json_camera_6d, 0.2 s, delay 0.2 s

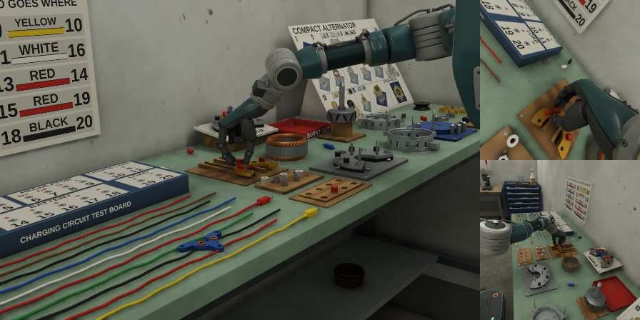R -3 -4 1274, 4 96 26, -93 -6 37, 20, tips 15 29 125, 24 64 125, 7 64 126, -10 40 66, -22 40 59. Base. Camera 368, -4 -96 -27
{"arm": {"position": [-0.003, -0.004, 1.274], "rotation": [-0.367, 0.259, -0.893, -0.929, -0.057, 0.366], "gripper": 0.020, "thumb": [0.015, 0.029, 0.125], "index": [0.024, 0.064, 0.125], "middle": [0.007, 0.064, 0.126], "ring": [-0.010, 0.040, 0.066], "little": [-0.022, 0.040, 0.059]}, "base": [0.000, 0.000, 0.000]}

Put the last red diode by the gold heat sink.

{"arm": {"position": [0.021, -0.025, 1.247], "rotation": [-0.475, 0.254, -0.842, -0.879, -0.091, 0.468], "gripper": 0.022, "thumb": [0.015, 0.029, 0.125], "index": [0.024, 0.065, 0.126], "middle": [0.007, 0.065, 0.126], "ring": [-0.010, 0.040, 0.065], "little": [-0.021, 0.039, 0.060]}, "base": [0.000, 0.000, 0.000]}
